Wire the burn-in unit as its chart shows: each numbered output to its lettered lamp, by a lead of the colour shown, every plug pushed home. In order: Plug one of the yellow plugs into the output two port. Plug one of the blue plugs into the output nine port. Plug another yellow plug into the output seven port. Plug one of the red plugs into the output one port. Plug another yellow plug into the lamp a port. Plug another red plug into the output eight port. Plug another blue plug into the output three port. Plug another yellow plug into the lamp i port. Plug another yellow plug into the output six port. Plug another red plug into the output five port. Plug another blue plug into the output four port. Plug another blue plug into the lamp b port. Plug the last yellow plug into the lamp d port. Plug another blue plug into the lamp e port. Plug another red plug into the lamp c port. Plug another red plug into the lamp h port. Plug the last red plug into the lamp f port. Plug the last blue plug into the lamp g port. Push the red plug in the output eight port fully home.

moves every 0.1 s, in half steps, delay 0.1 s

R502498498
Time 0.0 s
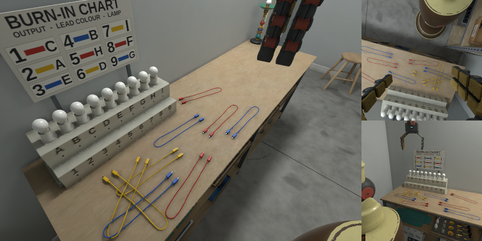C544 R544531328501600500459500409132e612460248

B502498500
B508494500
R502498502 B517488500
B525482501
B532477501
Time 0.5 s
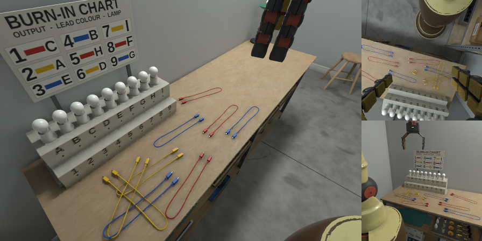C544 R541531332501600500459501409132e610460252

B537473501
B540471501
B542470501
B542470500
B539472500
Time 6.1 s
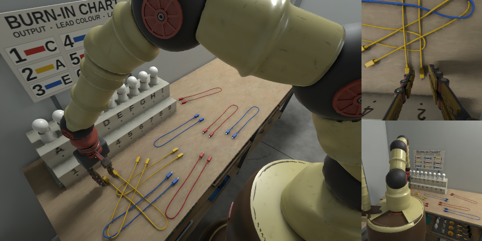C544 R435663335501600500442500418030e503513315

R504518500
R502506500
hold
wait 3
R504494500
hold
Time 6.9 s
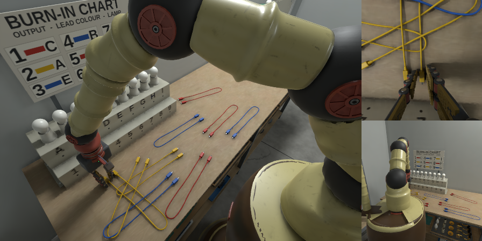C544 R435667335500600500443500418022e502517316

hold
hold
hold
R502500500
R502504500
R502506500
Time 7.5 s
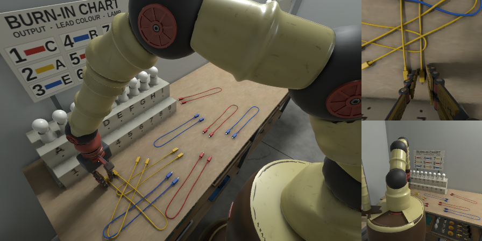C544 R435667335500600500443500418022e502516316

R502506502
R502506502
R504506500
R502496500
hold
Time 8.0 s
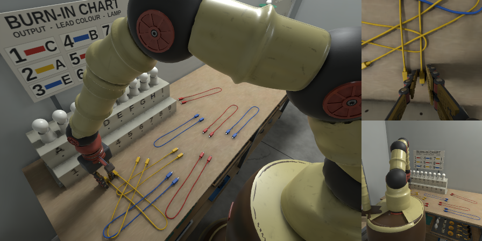C544 R435668335500600500443500418022e501518316

hold
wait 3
R504496500500500500478
hold
hold
hold
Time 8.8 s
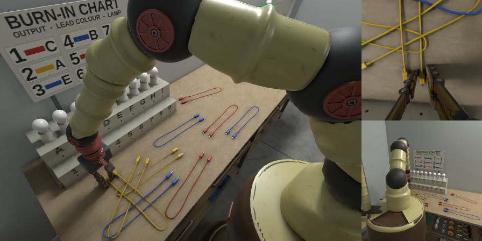C544 R435668335500600500443500418022e501518316

hold
R502496502
hold
hold
hold
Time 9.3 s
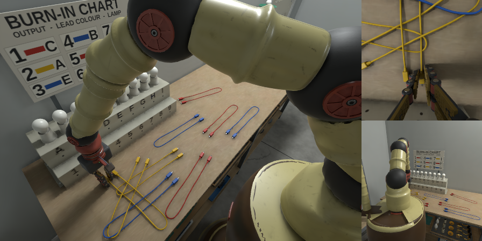C544 R435668335500600500443500418012e501518316

R502496500
hold
hold
R502476500
R502454502
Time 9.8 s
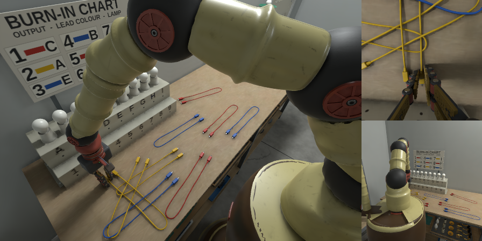C544 R435668335500600500443500418012e501518316

R496428506502508504500
R491426511504516504500
R476460524504516504500
R463510533504512502500
R467538529
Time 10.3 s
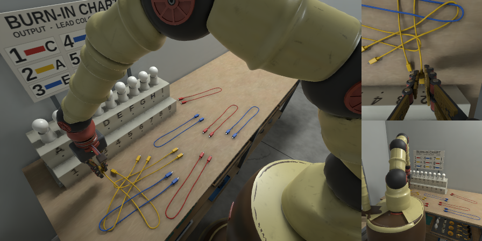C544 R431655339497600502435500424012e506510315

R480536518
R496516506
hold
hold
hold
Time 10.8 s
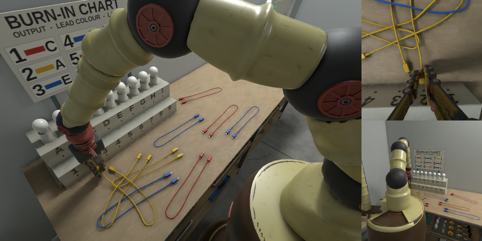C544 R427662342496600504434500425012e501517317

R502500502
hold
R502498502
R502498500
hold
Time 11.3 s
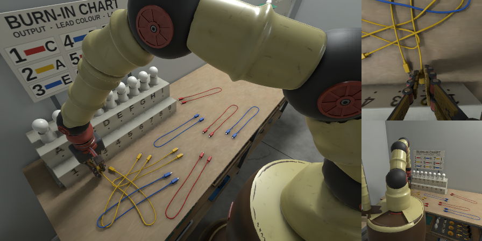C544 R427662342497600503434500425012e501517317

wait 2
R500496502
R498494504
R494494503
R492494503
R494494503
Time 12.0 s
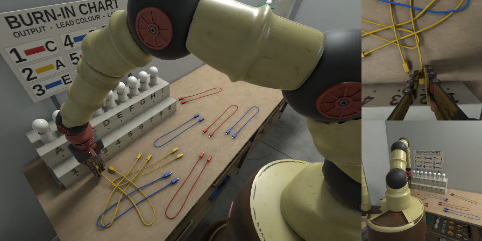C544 R426662342497600503434500425012e501518317

R498494504
R498496506
R495496508500498502500
R493496509
R493494509
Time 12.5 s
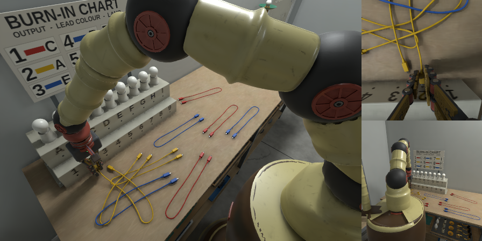C544 R424662344496600503435500424012e500519318

R493494507502500502500
R491490509
R487490513
R487488515
R487486515
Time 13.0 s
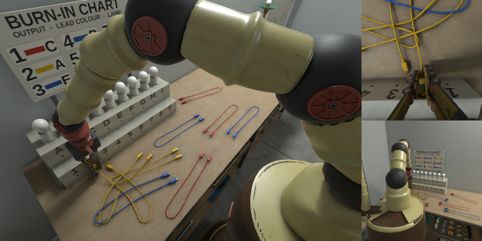C544 R423662345497600503435500424012e499520319

hold
R489488513503502506500
hold
R495486508
R498490506502500502500
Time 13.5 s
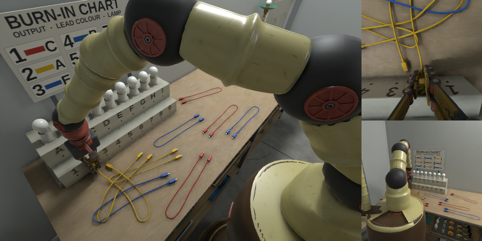C544 R422662346496600503435500424012e499521319

R504496500500500500500
R508500499
hold
R508500499
hold
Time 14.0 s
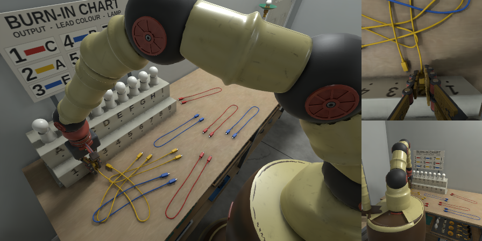C544 R422662345495600503435500424012e499520319

hold
R502496500500500500500
hold
hold
hold
R504496500500500500513
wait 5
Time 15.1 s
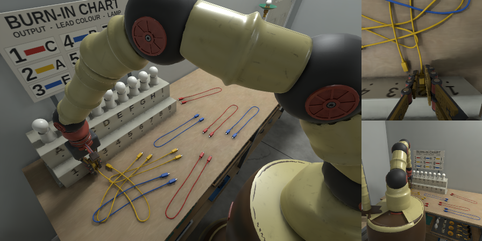C544 R422662345496600503435500424018e499520319

hold
hold
R504492498
R508480495498500498500
R514466497
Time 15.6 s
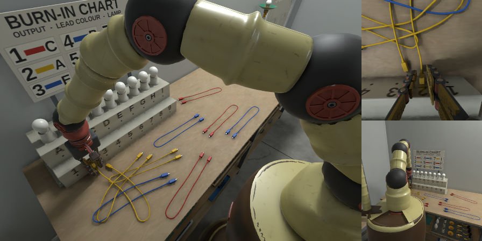C544 R422662345496600503435500424025e499520319

R521452510500500500500
R540450529500506500519
R566462556500518500500
R590480574498530500500
R601492585498538498500
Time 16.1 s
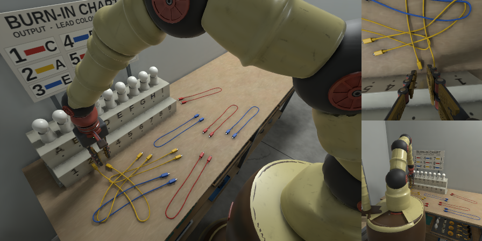C544 R433652353496600503428500430026e506511321

R601498587498544498500
R601500587498548498500
R603502585498552498500
R603500587500556498500
R601500587500558498500
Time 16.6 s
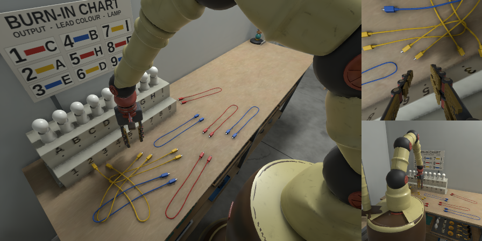C544 R459652375498600502406499466044e519504333

R601500585498558498500
R601500585498558498500
R601500585500558498500
R601500587500558498500
R601500585500556498500
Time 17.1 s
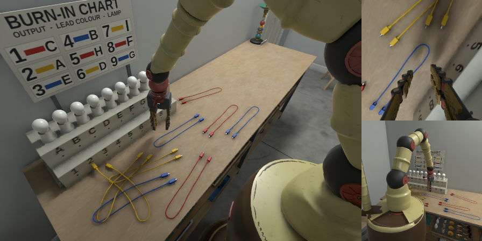C544 R486653398500600501402499519044e533503346

R601498585500554500500
R599498585500552500500
R599498585500548500500
R598500580500544498500
R590500574500536498500
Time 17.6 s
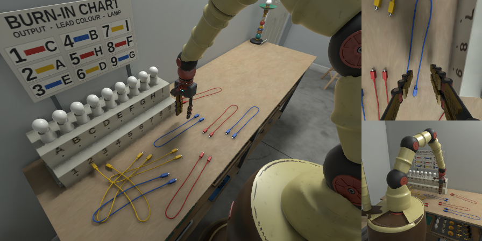C544 R513654420499600499422500562044e547504359

R571498560502526498500
R551496542502518498500
R524496520
hold
hold
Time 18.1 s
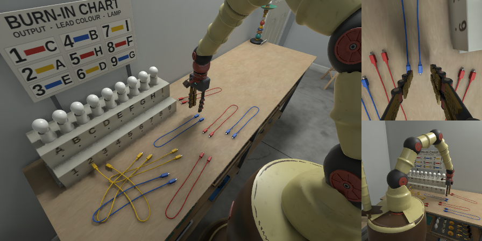C544 R527654432500600499434500575044e556507367

hold
hold
R500496496
R500494494
hold
hold
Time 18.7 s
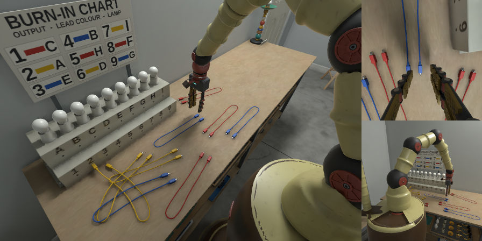C544 R526654432500600500434500575044e555506366

hold
R500510496500500502477
R502524494
R505536492
R502540494
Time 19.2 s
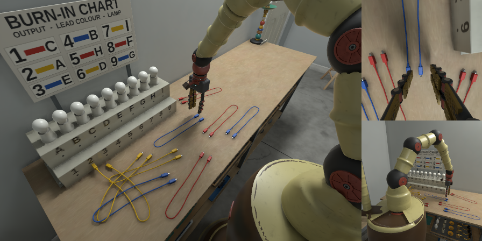C544 R526657431500600500434500575044e555508367

R500542494
R500538496
R502530498
R502520498
R500508496
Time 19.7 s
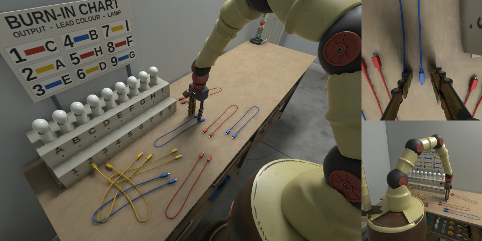C544 R527668431500600500434500575043e553515371

R500504496502500500460
hold
R498504500
hold
hold
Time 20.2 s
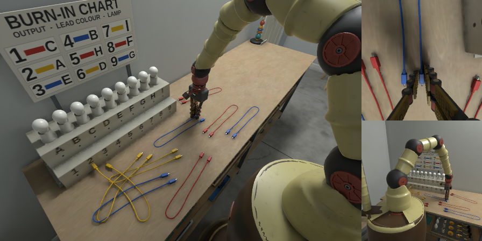C544 R527669430500600500434501575013e553516371

hold
hold
hold
R500476498
R498448498500496500500
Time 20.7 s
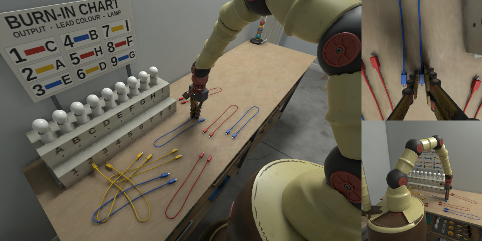C544 R527669430500600500434500575012e553516371

R494424496500468500500
R489420491500440500500
R481430490500424500500
R473446490498418500500
R463462489498416500500
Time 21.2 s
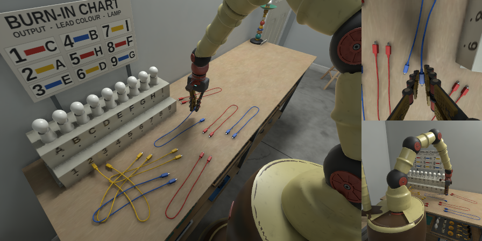C544 R524653430500600501411499546012e554505364

R457474486500416500500
R453484484500416500500
R451492484500416500500
R449504486500416500500
R447518488502418500500
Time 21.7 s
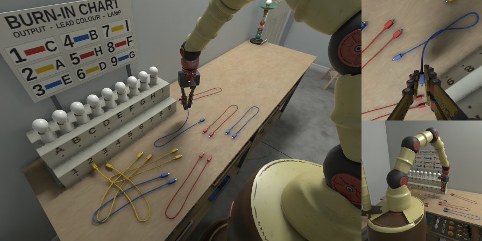C544 R512647427500600499404500471012e549504361

R449540492502430500500
R456556498500446500500
R470558503500468502500
R484548505
R496526502
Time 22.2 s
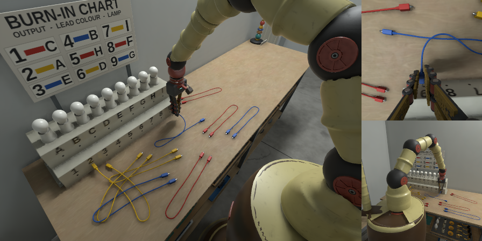C544 R500659426501600499434500425012e540514364

hold
hold
hold
hold
R498496496
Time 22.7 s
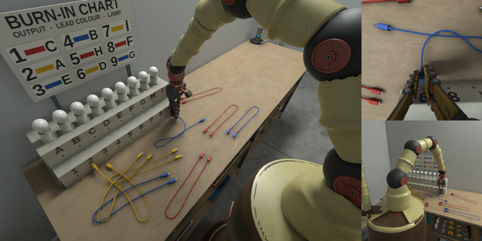C544 R500663426500600499435500424012e540516366

R497492494502498500500
hold
R498494498
R496496502
R492496505500500502500
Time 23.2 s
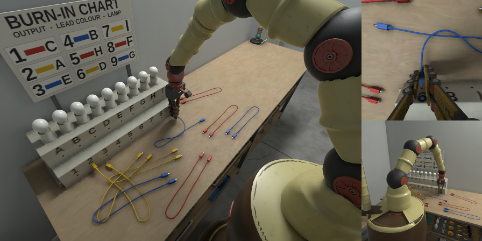C544 R499662426500600500435500424012e539516365

R492494505
R494494505502500502500
R491490507
R489490507504500502500
R487488509
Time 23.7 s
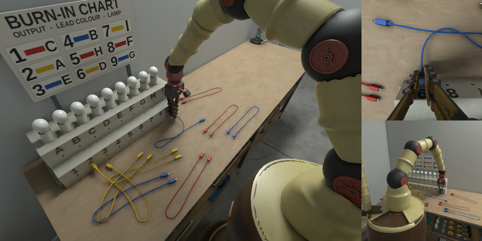C544 R497662427500600500435500424012e539517366

R485488513504500504500
R485488513
hold
hold
hold
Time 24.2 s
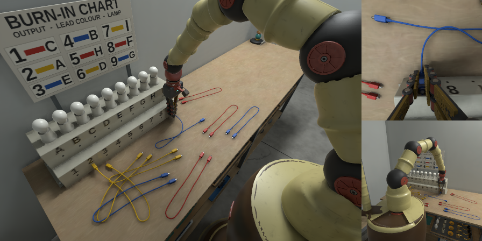C544 R496662429500600500435500424012e538518366

R500494500502500502500
R506498495500500500500
R507498493
hold
hold
R502494496500500500500
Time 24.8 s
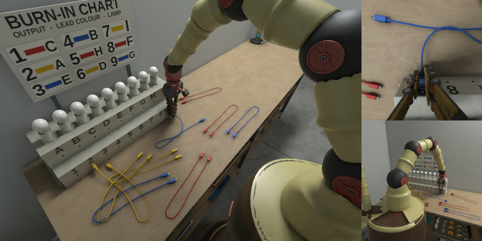C544 R496662429499600500435500424012e538517366

hold
hold
hold
R502494496500500500513
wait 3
R502498498
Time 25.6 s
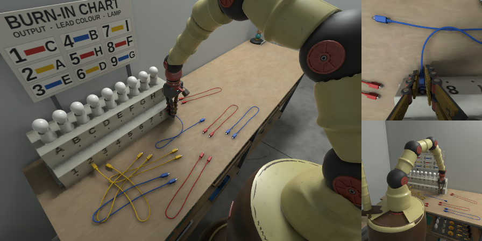C544 R496662428499600500435500424018e538517366

hold
R502494498
R509480493
R509466485
R500452478
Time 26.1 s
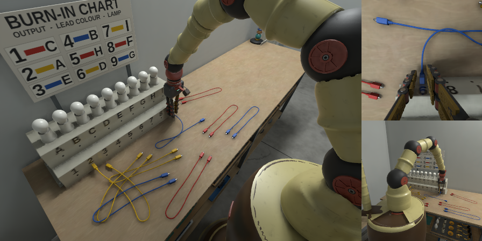C544 R497660428499600500435500424025e539516366

R481450460500508498519
R462462431500526498500
R448480403498546500500
R439494391498562500500
R439498391498572500500
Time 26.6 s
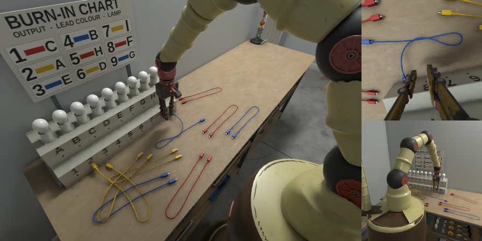C544 R488652412500600500419500441028e537507356

R441502391498576500500
R441502391498580502500
R439500391498580502500
R441502391498578502500
R441502393498570502500
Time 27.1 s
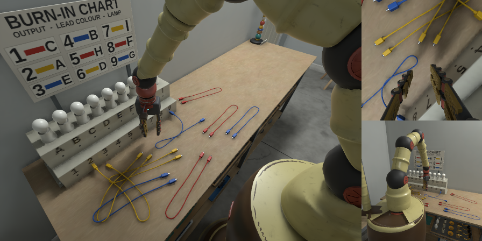C544 R472653383501600500400501508044e527504341

R446502401498560502500
R457500420498544502500
R470498445498528502500
R486498475
R499496494
